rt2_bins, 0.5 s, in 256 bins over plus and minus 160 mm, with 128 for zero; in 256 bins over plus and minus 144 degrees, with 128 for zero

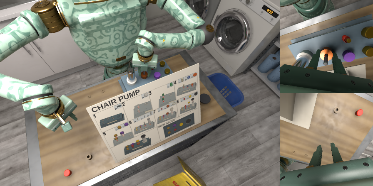R 460 -310 154, 0 0 -100, 55 -83 0, 27. L 325 68 86, 0 -4 -100, 49 87 -4, 35. Base. Camera 754 -124 729, -45 17 -87, 40 92 -3

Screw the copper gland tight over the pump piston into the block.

0 128 128 128 128 128 128 193 128 128 128 129 126 74 190 128 128 128
